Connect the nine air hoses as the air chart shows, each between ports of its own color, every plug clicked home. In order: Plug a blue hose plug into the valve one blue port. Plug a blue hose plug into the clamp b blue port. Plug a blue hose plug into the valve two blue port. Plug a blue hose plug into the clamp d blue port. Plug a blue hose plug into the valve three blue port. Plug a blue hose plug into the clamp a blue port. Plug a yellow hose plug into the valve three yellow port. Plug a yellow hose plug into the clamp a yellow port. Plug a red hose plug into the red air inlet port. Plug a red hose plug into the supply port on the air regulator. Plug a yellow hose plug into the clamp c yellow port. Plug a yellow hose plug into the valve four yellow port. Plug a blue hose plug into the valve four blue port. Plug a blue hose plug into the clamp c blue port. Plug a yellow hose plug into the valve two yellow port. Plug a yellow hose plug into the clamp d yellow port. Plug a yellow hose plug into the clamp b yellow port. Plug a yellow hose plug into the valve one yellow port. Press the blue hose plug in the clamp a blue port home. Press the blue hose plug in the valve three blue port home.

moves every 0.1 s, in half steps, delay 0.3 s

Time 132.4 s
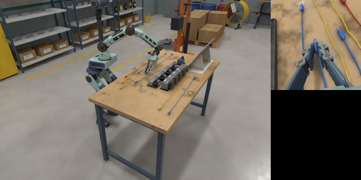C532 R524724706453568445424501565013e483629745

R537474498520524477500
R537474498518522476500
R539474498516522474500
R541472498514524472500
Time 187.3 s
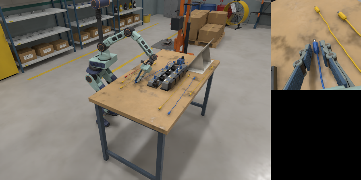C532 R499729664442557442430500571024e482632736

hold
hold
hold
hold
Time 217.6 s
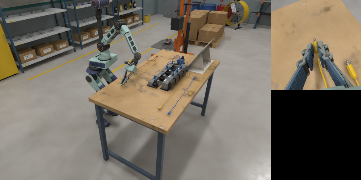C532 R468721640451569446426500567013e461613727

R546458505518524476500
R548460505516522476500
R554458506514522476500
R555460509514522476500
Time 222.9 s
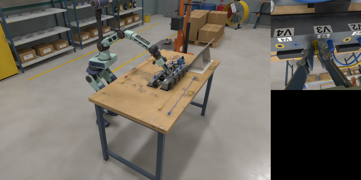C532 R575709653556581480533500594013e468629714

hold
hold
hold
hold
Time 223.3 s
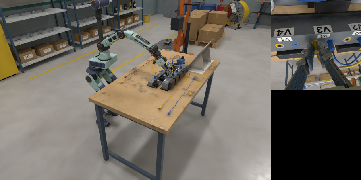C532 R576709652555581480533500594013e467629715

R500502500500500500500
hold
hold
hold
hold
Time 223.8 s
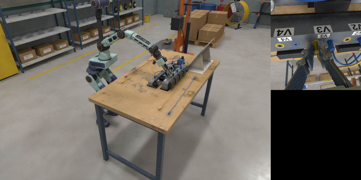C532 R575709653555581480533500594013e467629715

R502502500500500500516
hold
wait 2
R494492501502500502500
R487482504503502505500
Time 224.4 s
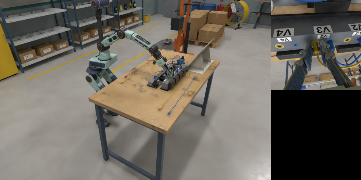C532 R576710653555581480533500594027e468629715

R480468513503506509500
R474460526506514513500
R470462540507522517500
R468474548509526522500
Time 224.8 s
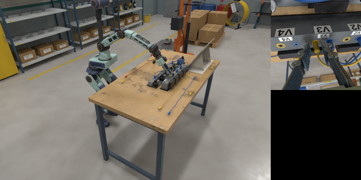C532 R574708653554582481534500594029e467628715

R471486554513526522500
R475492559512528524500
R474496561514528524500
R476500565517526523500
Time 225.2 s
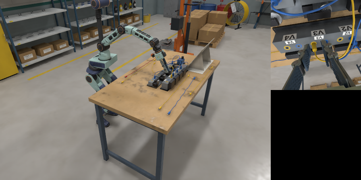C532 R568700661541589479547499588029e468621725

R476504563517526521500
R476504567519526521500
R476504565519526521500
R476506563521526519500
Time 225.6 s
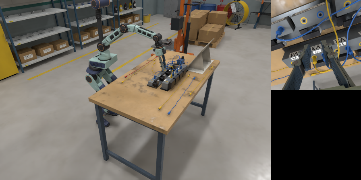C532 R562699674521596483564500577029e473622732

R476508563524526518500
R476508565524524518500
R476508563524524516500
R478512561524526516500
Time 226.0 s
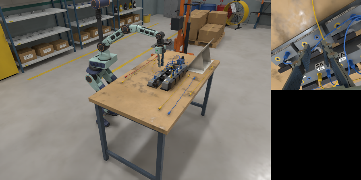C532 R557700688504600494578500563029e477625734

R479514557524526514500
R481516556526524512500
R482514554527524510500
R482514552527526510500
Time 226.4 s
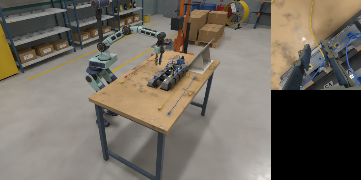C532 R552702702493599512588501547029e479628734

R484514552527526508500
R486514550525526506500
R486514549526526504500
R487512547526526504500
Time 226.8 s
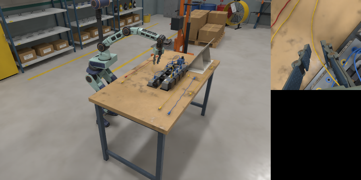C532 R548705714489594533596501529029e478629732

R489514545526526502500
R489514545526526500500
R489514543526526500500
R492514541526526500500
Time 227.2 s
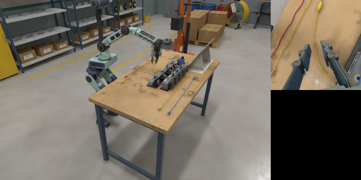C532 R545708725494585552600501509029e475625730

R492516539527526498500
R492518537525528496500
R493518535525528494500
R495518532523526493500
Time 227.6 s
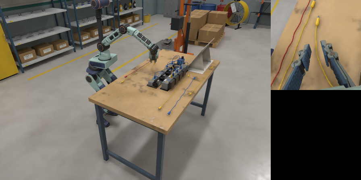C532 R543711735506573568599501489029e471622728

R495524530521524493500
R497530532517520495500
R498530526511514496500
R500524516
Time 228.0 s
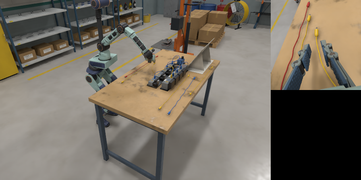C532 R542715743524558578595502469029e466619724

R501514508
R501506506500500500500
hold
hold
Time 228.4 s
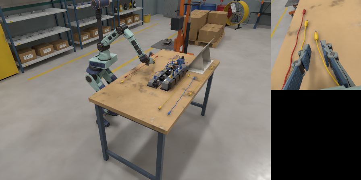C532 R541721748535550579591501459029e465621721

R500500498
hold
R502500502500500500495
R507502519500502500500
R516506539500506500500
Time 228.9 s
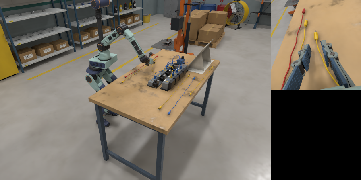C532 R541722749535550579591501459029e466621721

R525508550498508498500
R526510557498508498500
R521514548
R515520535500504500500
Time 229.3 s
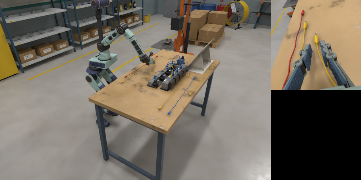C532 R544723754537550578590501456024e466621722

R511524522
R506522513
R503518507
R503512507
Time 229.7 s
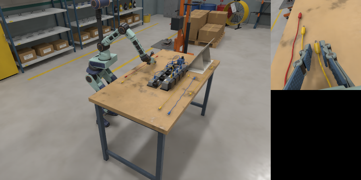C532 R548726764540550577588501453024e469621725

hold
hold
hold
R501504504500500500490
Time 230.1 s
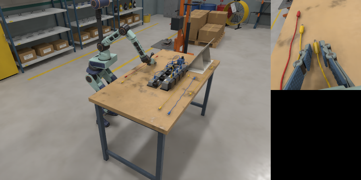C532 R549729765541549577588500453024e471624725

R501504504500500500490
R502504502500500502477
R500504500
hold
hold
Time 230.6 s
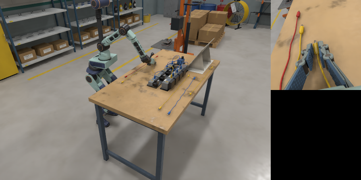C532 R549729766541549577588500453014e470624725

hold
hold
R498498500496496501500
R498492500491490505500
R500482500487482506500
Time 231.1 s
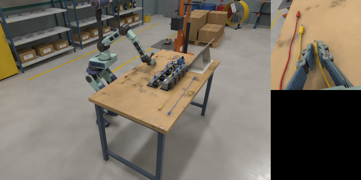C532 R549729766541549577588500453013e471624725

R500476498483476507500
R503476496478472509500
R505476495479472507500
R505480493479472505500
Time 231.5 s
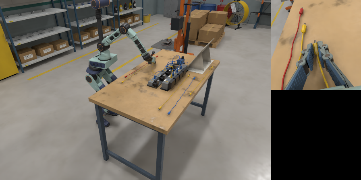C532 R549727766532556576592500462013e471622728

R505478491477472505500
R509478491475472504500
R510478489475472502500
R510480489478472501500
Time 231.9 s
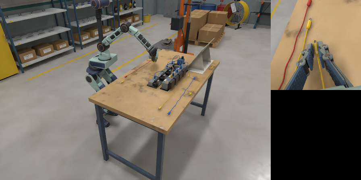C532 R550722764513570570598500483013e474620736

R512478488478474501500
R512478488476474498500
R512478488476472496500
R514476488476472496500
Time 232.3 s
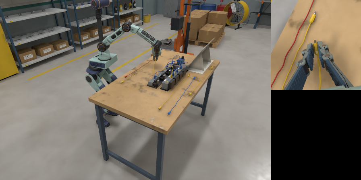C532 R552717762498582558600500504013e477621743

R514476486476472496500
R515476484477472494500
R515476484477474492500
R517474484477474490500
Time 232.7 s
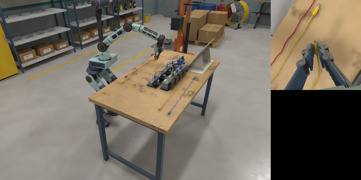C532 R555712759489591540597500524013e480623749

R517472482477472488500
R517472480477472488500
R519472481479474489500
R521470479480474487500
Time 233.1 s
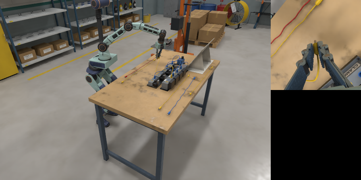C532 R558706756489597521590500544013e480623755

R519470479480474485500
R522468477480474483500
R524468475480474483500
R527470472482474483500
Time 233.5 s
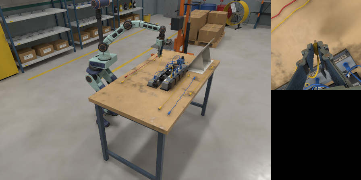C532 R562700751496600504579500561013e479620759

R531470468483474481500
R536476465483474479500
R540486464483474477500
R545502460485474477500
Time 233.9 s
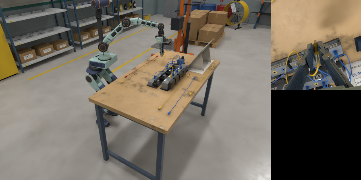C532 R568693745510599491565501576013e474615761

R547520461487474478500
R546544465490476476500
R539558472490476476500
R528564478493480481500
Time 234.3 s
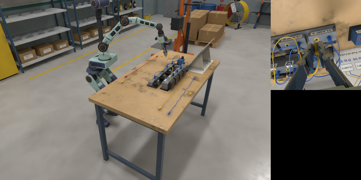C532 R577692737529594483549501587013e471611761

R518562487496486487500
R509546493
R504528499
R500512498500500500500
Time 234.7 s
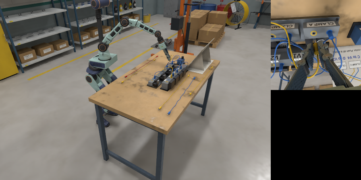C532 R585704731545588483535501594013e471612757

hold
R498500500
hold
hold
